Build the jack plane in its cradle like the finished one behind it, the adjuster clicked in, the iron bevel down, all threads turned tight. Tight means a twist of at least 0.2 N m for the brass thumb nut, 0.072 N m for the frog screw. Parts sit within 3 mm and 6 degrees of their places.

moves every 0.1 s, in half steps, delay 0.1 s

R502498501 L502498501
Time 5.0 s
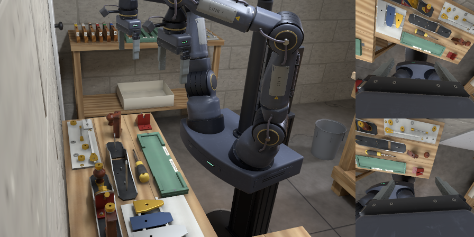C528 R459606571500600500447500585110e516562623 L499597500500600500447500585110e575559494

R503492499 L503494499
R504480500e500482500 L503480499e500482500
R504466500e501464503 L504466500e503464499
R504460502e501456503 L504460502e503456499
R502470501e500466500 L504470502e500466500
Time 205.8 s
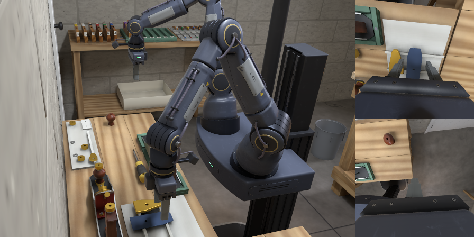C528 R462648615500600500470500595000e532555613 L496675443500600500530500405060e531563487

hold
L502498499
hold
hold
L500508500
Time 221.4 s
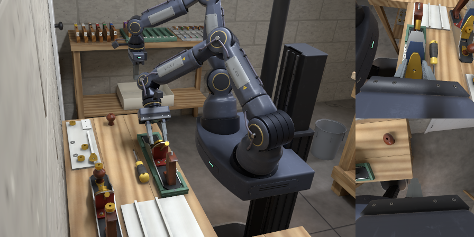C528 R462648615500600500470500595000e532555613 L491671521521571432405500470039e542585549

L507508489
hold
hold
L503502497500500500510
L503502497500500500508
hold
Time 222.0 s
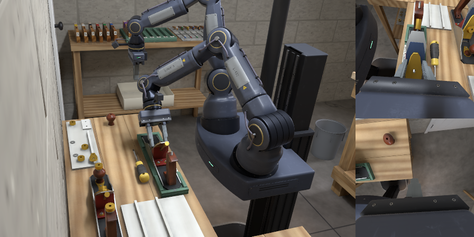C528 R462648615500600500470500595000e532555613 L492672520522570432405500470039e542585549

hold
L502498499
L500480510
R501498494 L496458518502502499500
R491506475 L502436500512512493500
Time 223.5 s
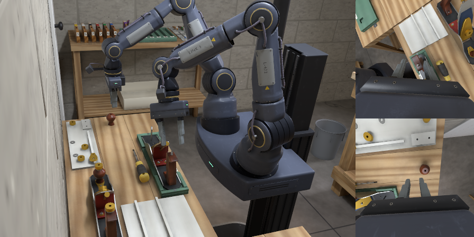C528 R442662573500600500470500595030e505562601 L503647482513589457407526526047e559552502

R457530404500500500504 L534488397518528492500
R457528404 L534490397518528494500
R457530402 L533494395516530493500
R457530404 L535496395518532494500
R458530408 L534496397517532496500
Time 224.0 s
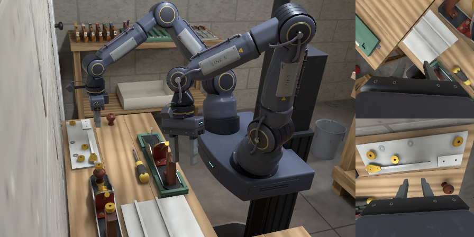C528 R431670547501600501470500595034e490572585 L512645455510595470419525553047e573550475

R465524422 L534498397519534496500
R473518440 L532502397519538496500
R487508468 L531506402521542499500
R496502491 L530508408523548499500
L525512430526554502500
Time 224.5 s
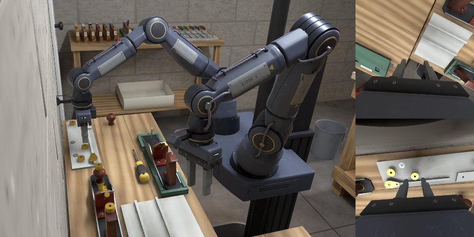C528 R423676532501600501470500595034e482582571 L520646428504599486442514581047e583553464

L516514450526556504500
L507510477515536506500
L503504495505516503500
hold
L501498502
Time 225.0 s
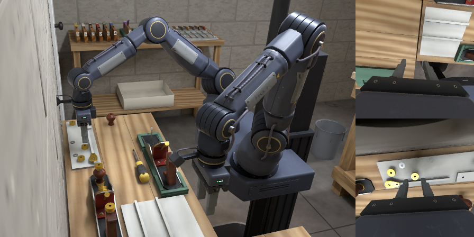C528 R423675532500600500470500595034e482582571 L523649419499600500470499595047e576553464

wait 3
R501500502 L501498504
L503498507
hold
R501498502
L501498502
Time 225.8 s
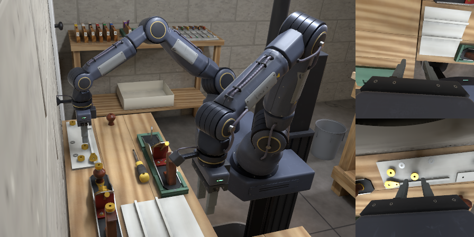C528 R423676532500600500470500595034e482582572 L523649419499600500470500595047e576553464

hold
R500504502
R498520501
R496532499
R498530500
R500524500
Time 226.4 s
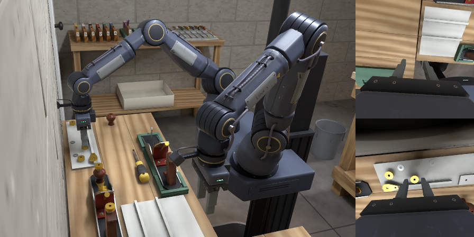C528 R422680532500600500470500595034e480584571 L523649419499600500470500595047e576553464

R501520502
R501516502
R501508502
hold
hold
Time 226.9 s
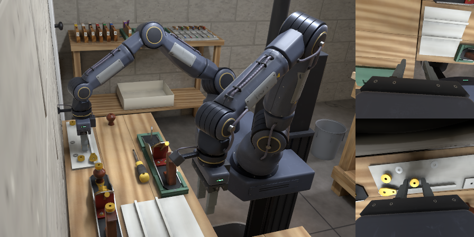C528 R422684532500600500470500595034e479587570 L523649419499600500470500595047e576553464

R502498500500500500466
hold
hold
hold
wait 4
R504474501498496501500
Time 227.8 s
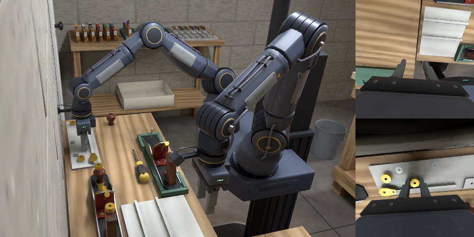C528 R422684532500600500470500595024e479587570 L523649419499600500470500595047e576553464

R508454502496490501500
R518456500490464498500
R529474501484438496500
R536482502482424500500
R547482501479422501500
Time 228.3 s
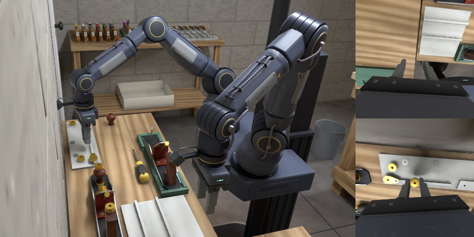C528 R426677532502600494448506585024e481582576 L523649419499600500470500595047e576553464

R557482501479424503500
R563484502476422507500
R569484504475424511500
R573484503476424513500
R577484504476426515500
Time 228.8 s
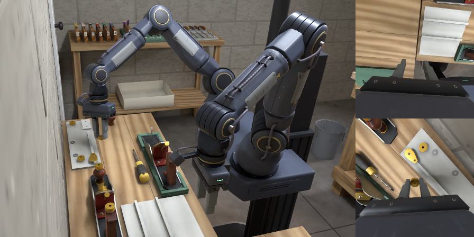C528 R440673532507597477406514530024e485577593 L523649419499600500470500595047e576553464

R579486504476426517500
R579486504473426518500
R581486505473426520500
R581486505472428524500
R577488504471430526500
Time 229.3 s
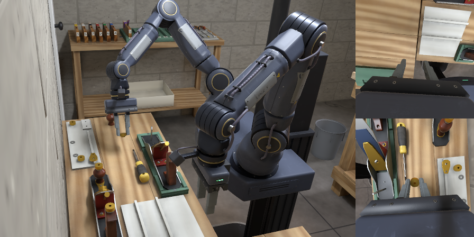C528 R460670533512592462407497463024e492574609 L523648420500600500470500595047e576553464

R573488503471430528500
R569488504470432530500
R565488503468434534500
R559490501467434535500
R549492501469436538500
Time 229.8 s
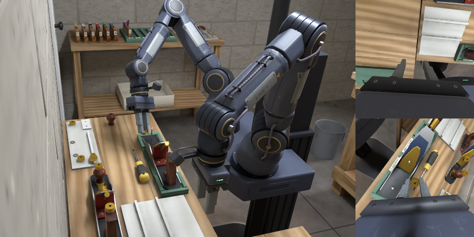C528 R479667533517583447450461423024e498577625 L523648420499600500470500595047e576553464

R539494501468440540500
R529494501465440543500
R519494498466446541500
R511496498478466526500
R504498499491486510500
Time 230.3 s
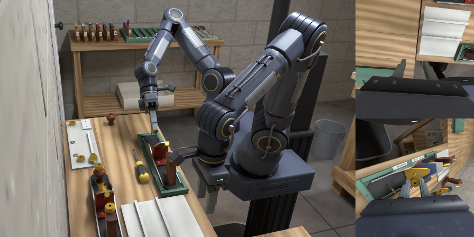C528 R488665533521572434512431429024e499591640 L523648420499600500470500595047e576553464

R502498500
hold
R502502499
R505514487
R508526475
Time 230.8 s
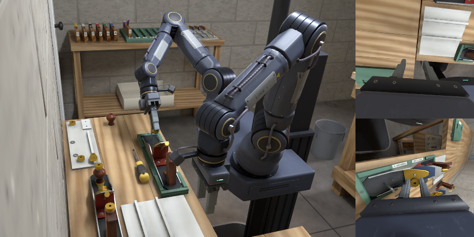C528 R488665533522571433520429432024e498594641 L523648420499600500470500595047e576553464

R510528474
R509524478
R508518481
R506514485500500500500
R504508493
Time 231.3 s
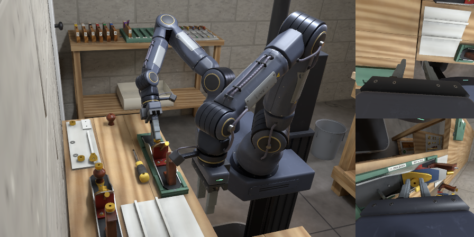C528 R490672527522570433519429432024e491595636 L523648420499600500470500595047e576553464

hold
R502502499
hold
R502502499503506495500
R502500500511532470500
R501498502519560443500
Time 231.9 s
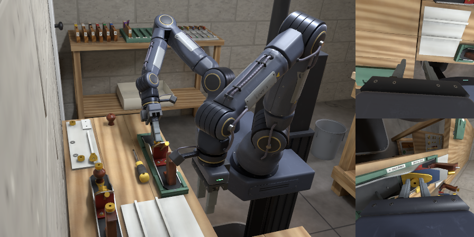C528 R490672526522571433515429431024e490595634 L523648420499600500470500595047e576553464

R501498502525576428500
R501498502526580424500
R501500502526578426500
R501500502526578426500
R501500502526578426500
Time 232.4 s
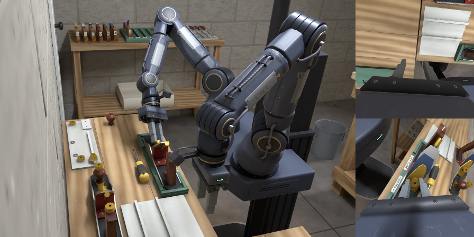C528 R490672526522570432430463439024e492586628 L523648419499600500470500595047e576553464

R501500504526578424500
R501500504524576425500
R503500505524580423500
R503500505526578426500
R503500503526578424500
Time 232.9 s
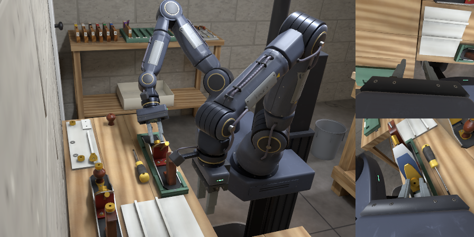C528 R490672526521570432405531502024e495578621 L523649419499600500470500595047e576553464

R503500503526578422500
R503500503524578423500
R503498503524578425500
R505498503524578425500
R505498503524578423500
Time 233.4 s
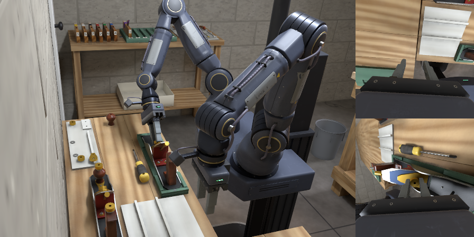C528 R490672526521571433468570564024e497571612 L523649419499600500470500595047e576553464

R505498503524578423500
R505498503524578423500
R503498503524576425500
R504498501524578423500
R504498501524580423500
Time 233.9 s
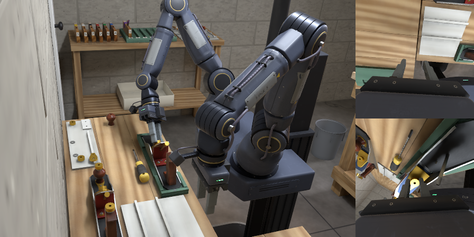C528 R490673526522571433561544566024e499567604 L523648419499600500470500595047e576553464

R504496501524578423500
R504496501524580423500
R504496501524578425500
R504496501524578425500
R502496500524578425500
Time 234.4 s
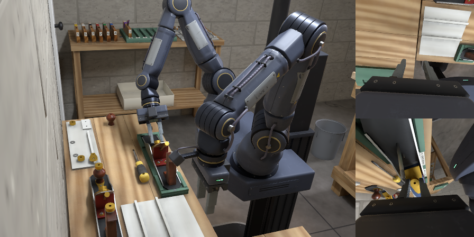C528 R490673526522571433597477508023e502563597 L523648419500600500470500595047e576553464

R502496500524580423500
R502498500524580425500
R502498500524578425500
R502498500524578425500
R502498500522574431500
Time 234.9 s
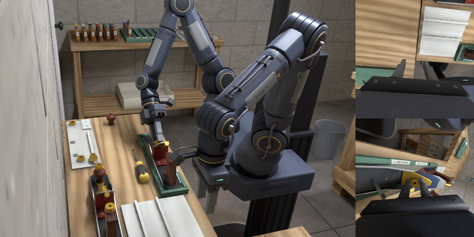C528 R490673526523571433543431442023e503562591 L523648419499600500470500595047e576553464

R501498502515548454500
hold
R501498502500504498500
hold
hold
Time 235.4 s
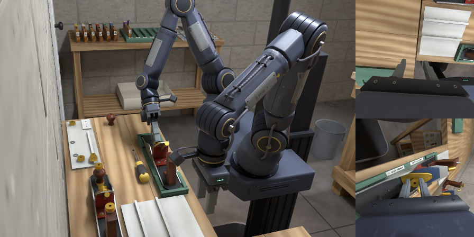C528 R490673526522571433506430429023e504561588 L523648419499600500470500595047e576553464

R501498502500500500510
R501498502500500500507
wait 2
R500498502499494506500
R500500500491468531500
R502500500481440557500
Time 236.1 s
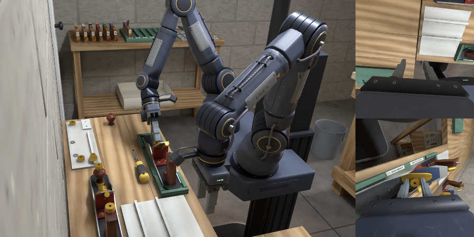C528 R490672526522571433508430429030e504561588 L523648419499600500470500595047e576553464

R503500503475424570500
R501498502476422575500
R500498500476420577500
R502498500476420577500
R501500502475422574500
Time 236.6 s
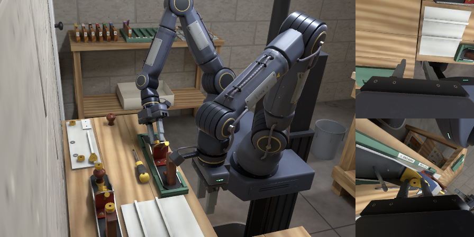C528 R490672526522571433580448471030e503562593 L523648419499600500470500595047e576553464

R501498502474420576500
R502498500476422575500
R502498500476422575500
R502500500476422575500
R501500502474420576500
